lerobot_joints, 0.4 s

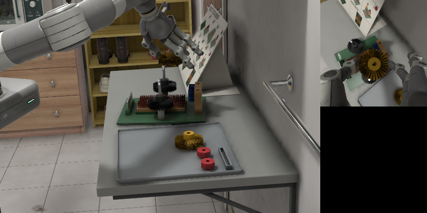R joints 17 72 99 107 -103 76 87, 482 460 222, 14 48 -86, 97 -23 3, 80, tips 0 -53 176, 30 100 174, 0 51 178, -30 94 176. Torso joints 721. Camera 1124 -1166 690, -37 86 -35, 93 37 -5
{"j1.pos": 16.5, "j2.pos": 72.4, "j3.pos": 98.7, "j4.pos": 107.3, "j5.pos": -102.5, "j6.pos": 75.9, "j7.pos": 86.5, "grip.pos": 52, "thumb_x.pos": 0.0, "thumb_y.pos": -52.5, "thumb_z.pos": 175.8, "index_x.pos": 30.3, "index_y.pos": 100.3, "index_z.pos": 174.5, "middle_x.pos": 0.0, "middle_y.pos": 50.6, "middle_z.pos": 177.8, "ring_x.pos": -30.3, "ring_y.pos": 94.1, "ring_z.pos": 175.9, "t1.pos": 721.0}

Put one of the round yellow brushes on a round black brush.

{"j1.pos": 3.9, "j2.pos": 70.8, "j3.pos": 95.5, "j4.pos": 104.6, "j5.pos": -108.5, "j6.pos": 76.2, "j7.pos": 100.4, "grip.pos": 43, "thumb_x.pos": 0.0, "thumb_y.pos": -31.5, "thumb_z.pos": 172.8, "index_x.pos": 30.3, "index_y.pos": 100.1, "index_z.pos": 174.6, "middle_x.pos": 0.0, "middle_y.pos": 21.1, "middle_z.pos": 172.8, "ring_x.pos": -30.3, "ring_y.pos": 94.2, "ring_z.pos": 175.9, "t1.pos": 721.4}
